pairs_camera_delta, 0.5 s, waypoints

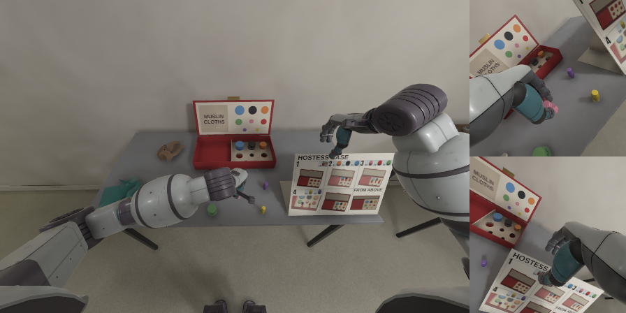R 346 -40 573, 0 65 76, 6 -76 65, 59, tips 21 18 153, 30 98 155, 5 98 155. L 16 153 688, 0 67 74, -33 70 -63, 15, tips 21 -38 153, 30 -73 155, 6 -73 154. Base. Head 0 48. Camera 732, 0 -67 -74

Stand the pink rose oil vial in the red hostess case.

R: position x=+0 y=+0 z=+0 grip=+1 thumb thumb_x=+0 thumb_y=+0 thumb_z=+0 index index_x=+0 index_y=+0 index_z=+0 | L: position x=+25 y=-78 z=+37 rotation rx=-0.1 ry=+0.9 rz=+1.1 grip=-14 thumb thumb_x=+1 thumb_y=-8 thumb_z=-2 index index_x=+0 index_y=+6 index_z=-2 middle middle_x=+0 middle_y=+3 middle_z=-1 | base forward=+0 left=+0 turn_left=+0.0 | head pan=+0.1 tilt=+0.0
